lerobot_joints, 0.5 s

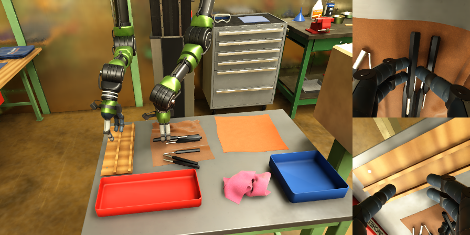R joints -3 4 93 -12 -58 -161, 558 -214 953, 0 1 -100, -97 23 0, 44, tips 0 -31 146, 12 30 147, -12 30 147. L joints -26 27 49 20 -106 35, 503 -20 886, 6 1 -100, -99 -15 -7, 8, tips 0 14 145, 12 -11 147, -12 -11 146. Torso joints 806. Base. Camera 1395 76 1560, -84 -4 -54, -3 100 -4
{"right_j1.pos": -3.2, "right_j2.pos": 3.7, "right_j3.pos": 92.8, "right_j4.pos": -12.0, "right_j5.pos": -58.1, "right_j6.pos": -160.8, "right_grip.pos": 35, "right_thumb_x.pos": 0.0, "right_thumb_y.pos": -30.9, "right_thumb_z.pos": 145.7, "right_index_x.pos": 11.5, "right_index_y.pos": 30.1, "right_index_z.pos": 146.5, "right_middle_x.pos": -11.5, "right_middle_y.pos": 29.7, "right_middle_z.pos": 146.9, "left_j1.pos": -26.0, "left_j2.pos": 27.4, "left_j3.pos": 49.0, "left_j4.pos": 20.3, "left_j5.pos": -106.4, "left_j6.pos": 35.3, "left_grip.pos": 6, "left_thumb_x.pos": 0.0, "left_thumb_y.pos": 13.8, "left_thumb_z.pos": 144.8, "left_index_x.pos": 11.5, "left_index_y.pos": -11.2, "left_index_z.pos": 146.8, "left_middle_x.pos": -11.5, "left_middle_y.pos": -11.0, "left_middle_z.pos": 146.4, "t1.pos": 805.6, "forward.pos": 0.0, "left.pos": 0.0, "turn_left.pos": 0.0}

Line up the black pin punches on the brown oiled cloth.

{"right_j1.pos": -3.2, "right_j2.pos": 3.7, "right_j3.pos": 92.9, "right_j4.pos": -12.0, "right_j5.pos": -58.1, "right_j6.pos": -160.8, "right_grip.pos": 35, "right_thumb_x.pos": 0.0, "right_thumb_y.pos": -30.7, "right_thumb_z.pos": 145.7, "right_index_x.pos": 11.5, "right_index_y.pos": 30.2, "right_index_z.pos": 146.5, "right_middle_x.pos": -11.5, "right_middle_y.pos": 29.4, "right_middle_z.pos": 147.0, "left_j1.pos": -25.9, "left_j2.pos": 28.3, "left_j3.pos": 45.3, "left_j4.pos": 20.0, "left_j5.pos": -103.8, "left_j6.pos": 34.2, "left_grip.pos": 0, "left_thumb_x.pos": 0.0, "left_thumb_y.pos": 4.3, "left_thumb_z.pos": 141.1, "left_index_x.pos": 11.5, "left_index_y.pos": -2.5, "left_index_z.pos": 143.2, "left_middle_x.pos": -11.5, "left_middle_y.pos": -3.1, "left_middle_z.pos": 143.4, "t1.pos": 805.6, "forward.pos": -0.1, "left.pos": 0.2, "turn_left.pos": 0.0}
